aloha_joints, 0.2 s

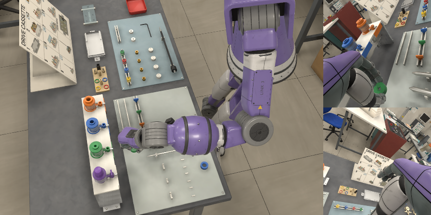R joints 120 24 -78 123 -100 103 -84, 355 3 480, 0 0 -100, 100 0 0, 96, tips 15 -12 123, 21 106 124, 4 106 125, -13 107 122. L joints -5 35 21 101 60 -67 -39, 347 394 90, 0 1 -100, -91 43 0, 21, tips 15 -28 124, 24 -64 125, 6 -63 125, -10 -40 61. Torso joints 532. Base. Camera 191 944 1141, 6 -57 -82, -99 -11 0
[-0.082, 0.616, 0.364, 1.760, 1.042, -1.171, -0.676, 0.22, 0.015, -0.028, 0.124, 0.024, -0.064, 0.125, 0.006, -0.063, 0.125, -0.010, -0.040, 0.061, 2.089, 0.426, -1.357, 2.149, -1.743, 1.789, -1.467, 1.00, 0.015, -0.012, 0.123, 0.021, 0.106, 0.124, 0.004, 0.106, 0.125, -0.013, 0.107, 0.122, 0.532, 0.000, 0.000, 0.000]

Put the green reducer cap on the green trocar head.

[-0.027, 0.702, 0.398, 1.838, 1.084, -1.294, -0.562, 0.06, 0.015, -0.033, 0.123, 0.024, -0.062, 0.124, 0.006, -0.061, 0.124, -0.010, -0.041, 0.060, 2.085, 0.426, -1.359, 2.148, -1.745, 1.787, -1.468, 1.00, 0.015, -0.012, 0.123, 0.021, 0.106, 0.124, 0.004, 0.106, 0.125, -0.013, 0.107, 0.122, 0.532, 0.000, 0.000, 0.000]
